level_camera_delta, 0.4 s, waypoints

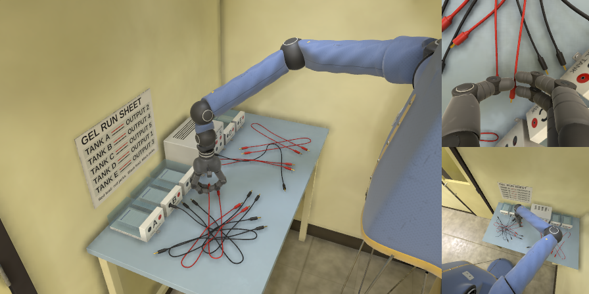R -72 977 1143, 0 100 0, -100 0 -9, 0, tips 0 -13 159, 15 8 160, -15 11 161. Base. Camera 1016, -1 55 83, 100 2 0

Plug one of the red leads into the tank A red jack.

R488453473500489500501t500505497i500500499m500496499 B500501500
